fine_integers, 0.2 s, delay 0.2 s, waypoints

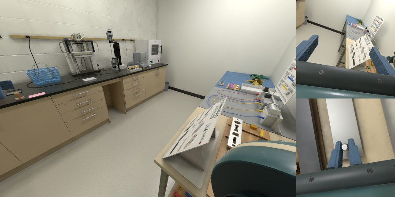R -43 -672 61, 20 -56 -80, -94 -34 0, 14. L 412 139 460, 34 -94 -7, -93 -35 13, 110. Base. Camera 110 -42 540, 78 -40 -49, -46 -89 0
-4281,-67186,6070,22004,-15361,7221,1375,41189,13912,45976,15610,-9512,13302,11000,0,0,0

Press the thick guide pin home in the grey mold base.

-4267,-67185,6167,22004,-15362,7220,2575,41209,13927,45948,15608,-9510,13303,11000,-12,-15,6
